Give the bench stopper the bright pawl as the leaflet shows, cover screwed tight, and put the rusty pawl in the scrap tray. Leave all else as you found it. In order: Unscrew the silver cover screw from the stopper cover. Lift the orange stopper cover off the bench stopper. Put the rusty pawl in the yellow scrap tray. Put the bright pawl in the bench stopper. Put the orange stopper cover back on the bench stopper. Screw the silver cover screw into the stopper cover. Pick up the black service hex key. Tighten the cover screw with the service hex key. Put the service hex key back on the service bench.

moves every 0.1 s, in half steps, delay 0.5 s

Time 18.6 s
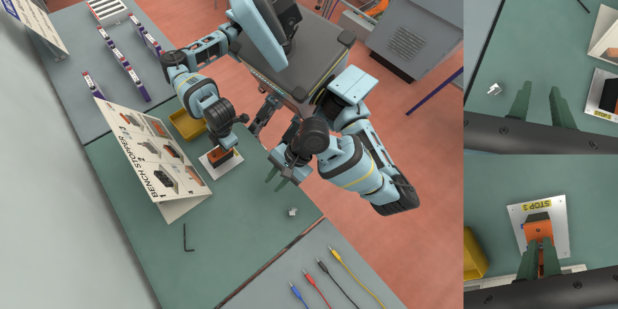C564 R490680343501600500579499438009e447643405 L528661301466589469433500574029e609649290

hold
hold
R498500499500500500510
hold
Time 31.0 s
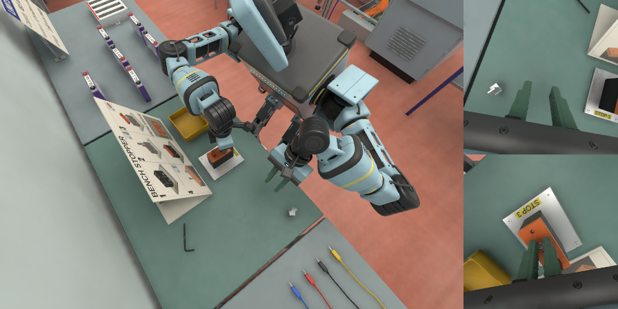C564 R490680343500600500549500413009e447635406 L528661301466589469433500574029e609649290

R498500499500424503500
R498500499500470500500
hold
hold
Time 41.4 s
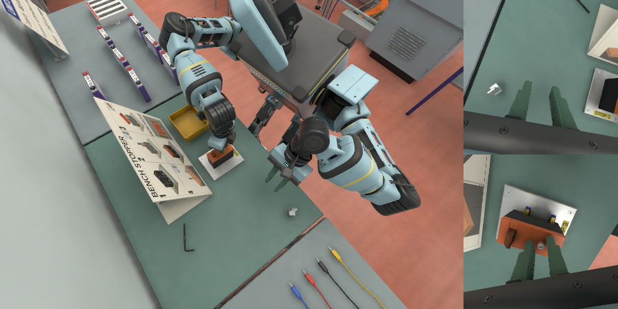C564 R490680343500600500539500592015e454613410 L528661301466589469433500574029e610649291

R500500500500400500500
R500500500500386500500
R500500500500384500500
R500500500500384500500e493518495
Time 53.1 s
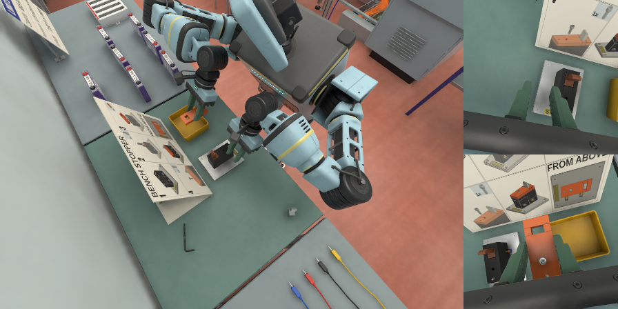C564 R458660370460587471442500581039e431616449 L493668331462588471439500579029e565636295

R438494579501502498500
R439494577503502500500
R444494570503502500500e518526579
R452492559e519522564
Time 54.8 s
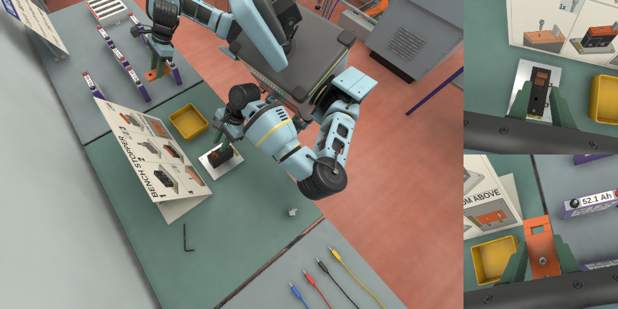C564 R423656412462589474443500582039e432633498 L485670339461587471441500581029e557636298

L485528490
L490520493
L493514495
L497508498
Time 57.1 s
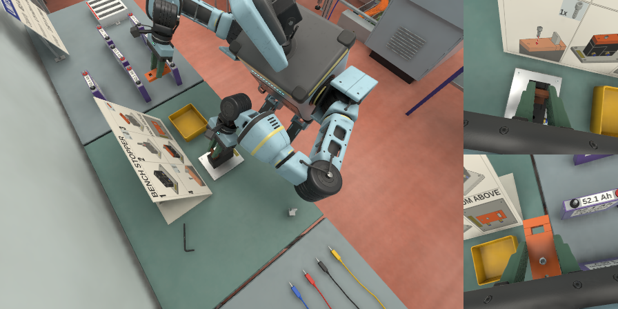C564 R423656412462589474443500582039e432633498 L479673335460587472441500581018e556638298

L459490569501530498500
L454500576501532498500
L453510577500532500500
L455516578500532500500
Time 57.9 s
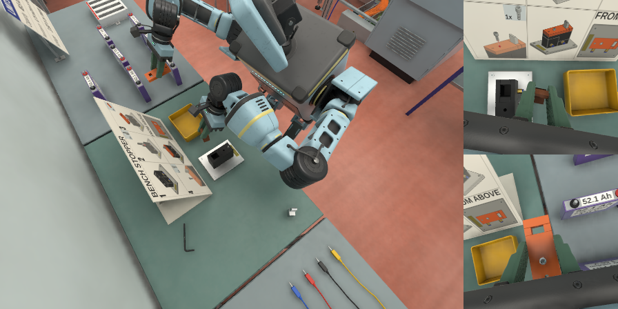C564 R423656412462589474443500582039e432634498 L467666354457589484465500594018e541635308

L467514558500524503500
L476510542500518503500
L484502526500512503500
L492500511
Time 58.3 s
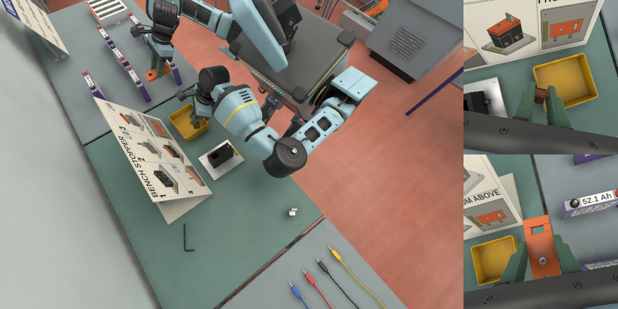C564 R423656412462589474443500582039e432633498 L455671373453588497492500600018e531638317

hold
hold
hold
L498508499
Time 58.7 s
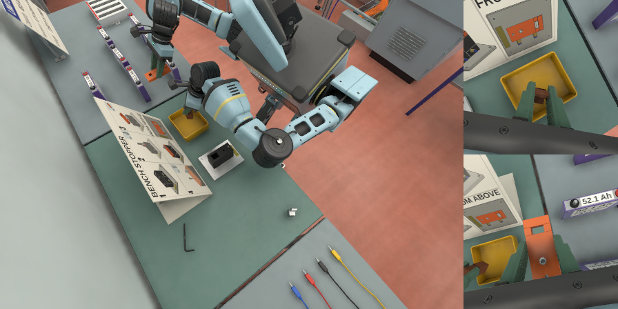C564 R423656412462589474443500582039e432633498 L450673382452588503506500600018e526639323

L494518498
L491532499
L491546499
L494552498499500502500
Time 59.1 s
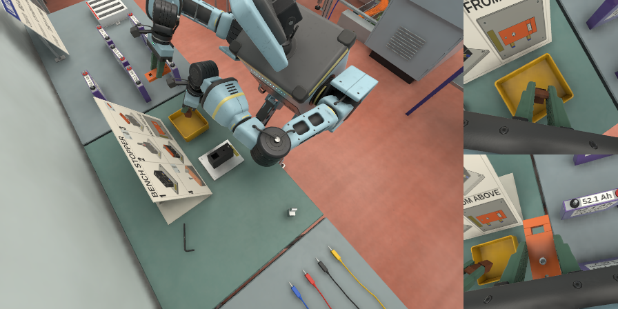C564 R423656412462589474443500582039e432633498 L449673383452587504507500600018e526640323

L498548499
L500538500
L500528500
L500516500
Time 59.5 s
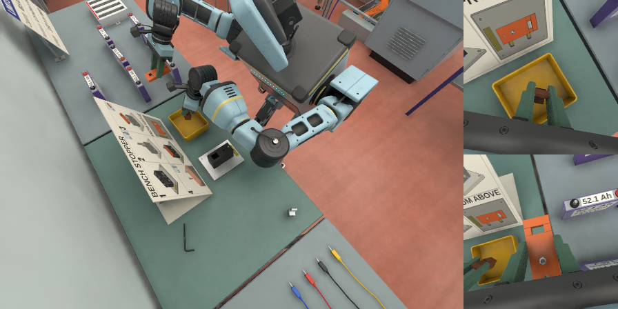C564 R423656412462589474443500582039e432633498 L447681383452587504507500600018e525644323

L500508500
hold
hold
hold
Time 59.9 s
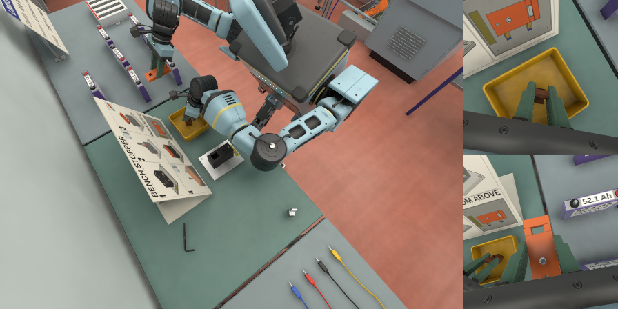C564 R423656412462589474443500582039e432633498 L447689383451587503507500600018e525648323

L500506500501500498512
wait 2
L500500500
L503496500
L506488499
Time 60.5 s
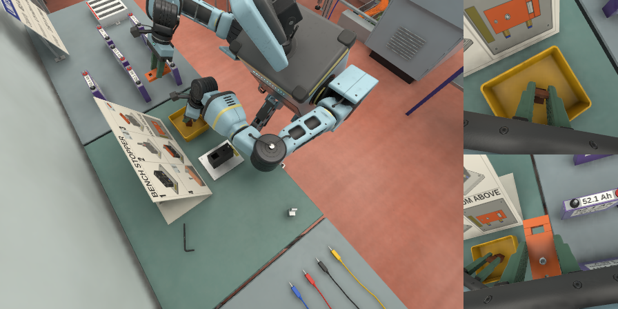C564 R423656412462589474443500582039e432633498 L447689382451587504507500600019e525649323

L511474498
L517456497
L523442492
L531430483
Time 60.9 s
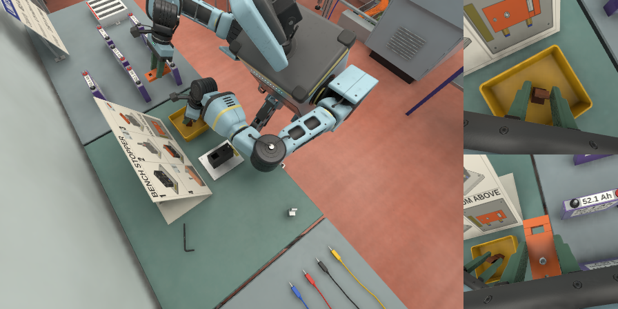C564 R423656412462589474443500582039e432633498 L447690382452587504507500600030e525649323

L543430469
L554434455
Re500500500 L563444444498498499500e554468450
L570456439e565474445
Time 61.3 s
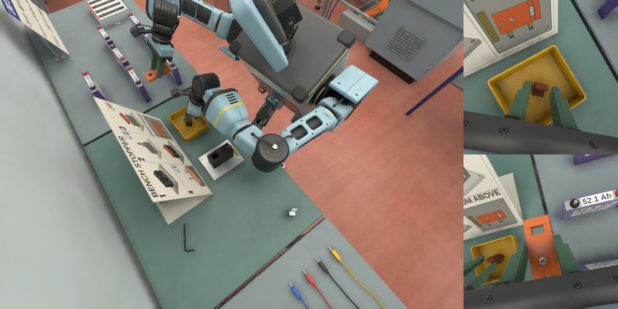C564 R423656412462589474443500582039e432633498 L451681381451587504507500600030e527644321

L573466434
L575474431
L578482430501498498497
L578492430
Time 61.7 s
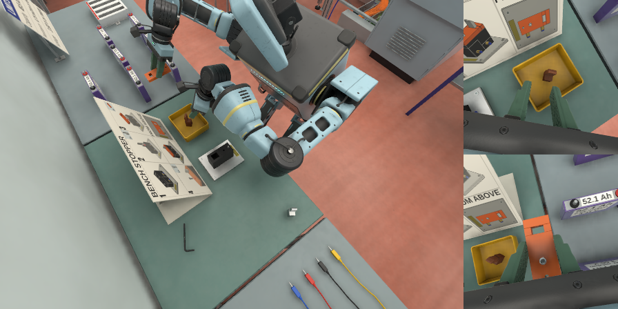C564 R423656412462589474443500582039e432633498 L462667372451587503506500600030e536637312

L578498427500498497500
L579500426
L579504429
L579508429e612518473
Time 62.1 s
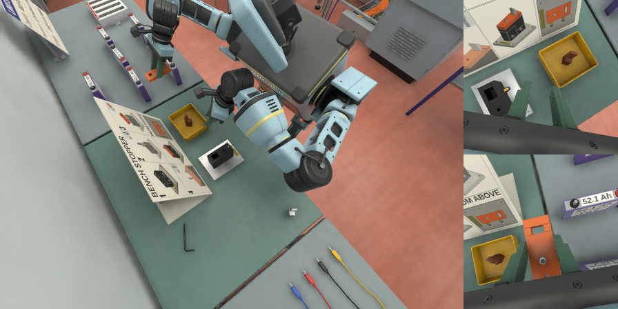C564 R423656412462589474443500582039e432634498 L479660358451587503505500600027e553636300

L576510429500498497500
L576512429
L576516429501498498500
L576516429500498500500
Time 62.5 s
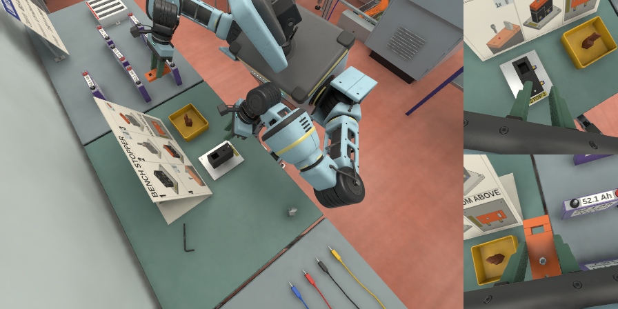C564 R423656412462589474443500582039e432634498 L499660340452588502504500600027e575641291

L576518429
L576522429500498500500
L575522431
L575522431500498497500
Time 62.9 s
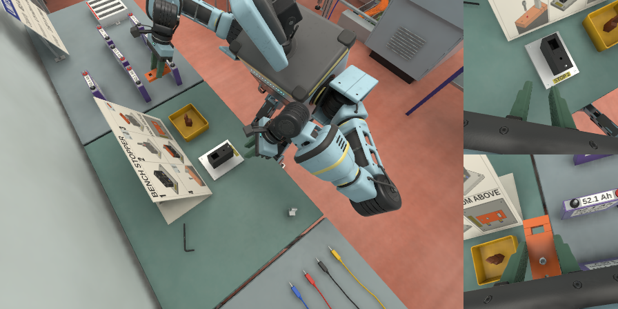C564 R423656412462589474443500582039e432633498 L514662326452588502503500600027e600646289

L575524431500498497500
L573526431500498500500
L571526433500498500500
L567524439
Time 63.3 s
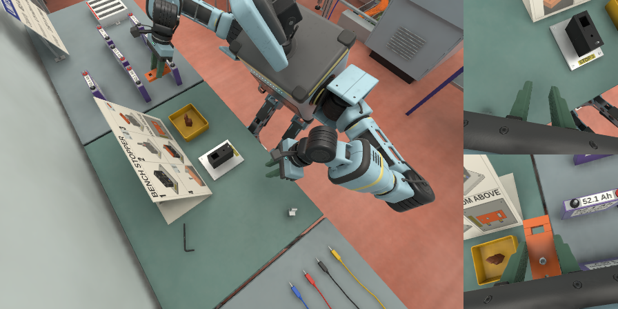C564 R423656412462589474443500582039e432633498 L531667311452588501502500600027e627650296

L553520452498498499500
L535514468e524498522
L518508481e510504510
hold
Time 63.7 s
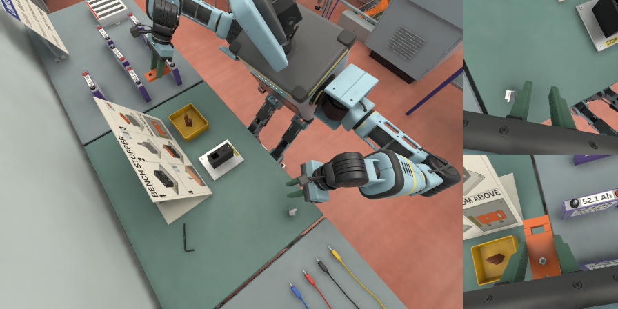C564 R423656412462589474443500582039e432633498 L547673296453588500501500600027e646649308

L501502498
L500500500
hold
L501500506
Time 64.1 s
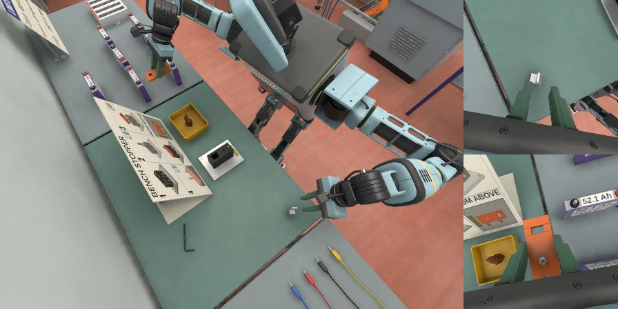C564 R423656412462589474443500582039e432634498 L556676288453588500500500600027e652648314

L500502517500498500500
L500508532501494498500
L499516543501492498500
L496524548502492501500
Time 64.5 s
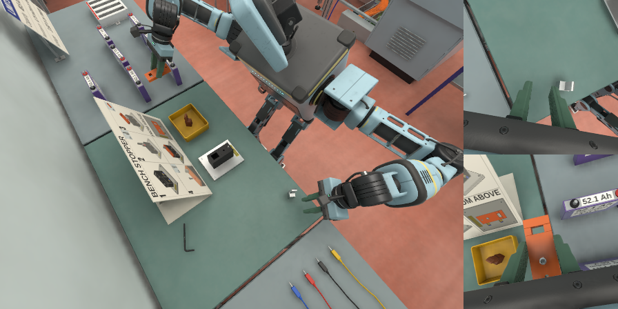C564 R423656412462589474443500582039e432633498 L556676288453589499500501600027e652648314

L490532546502494501500
L484538533501496498500
L481540516501496498500
L482534505
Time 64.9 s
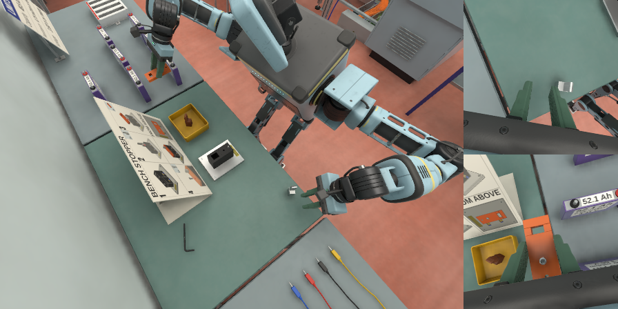C564 R423656412462589474443500582039e432633498 L556679296454589498496500600027e654647316

L486544502
R498502496501500498500 L486550502
L489554502
R497500493500500500500 L499504494500500500500
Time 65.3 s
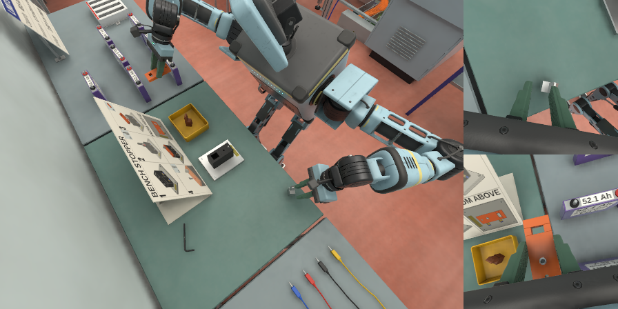C564 R423656412462588474443500582039e432633498 L553684301453588496492500600026e654647316

hold
L496504495
L502504501498500496500
hold
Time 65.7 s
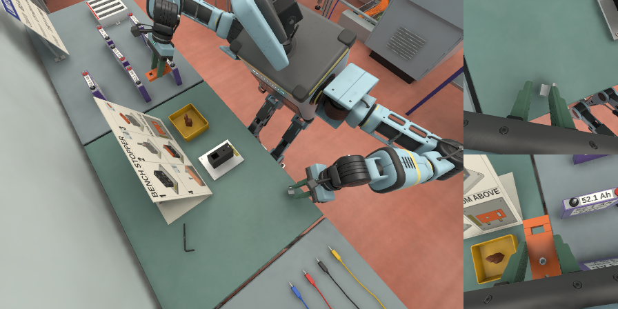C564 R423656413462589474443500582039e432633498 L552683301451587498492498600026e654647316

R500500500
L502504501500500497473
L502498501
L503492500
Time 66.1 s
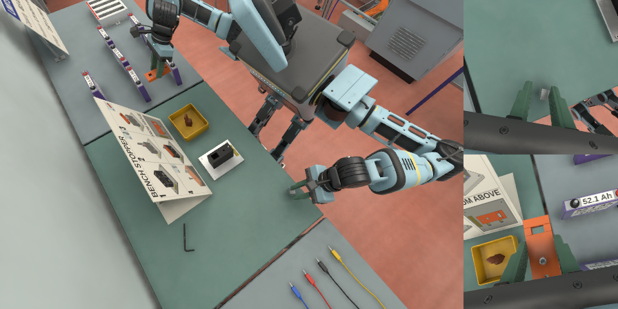C564 R423656412462589474443500582039e432633498 L551683301451587497492499600027e654647316

L501484498
L501478498
R500500500 L501480498
L502486501
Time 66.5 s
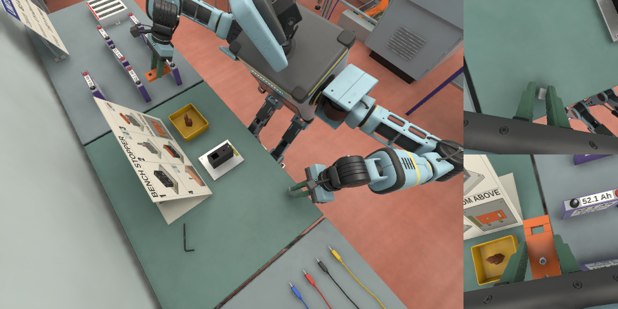C564 R423656412462589474443500582039e432634498 L551683301452587497491499600003e653647316

L507494507
L514500515500500497500
L523502523498500496500
L525502527498500496500
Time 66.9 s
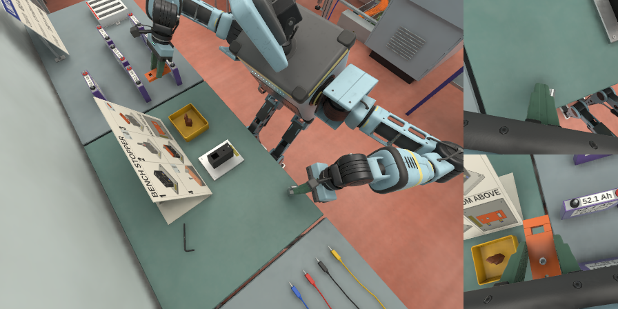C564 R423656412462589474443500582039e432634498 L552679301452588497492499600000e653647315

L522502520500500497500
L515502513500500497500
hold
hold
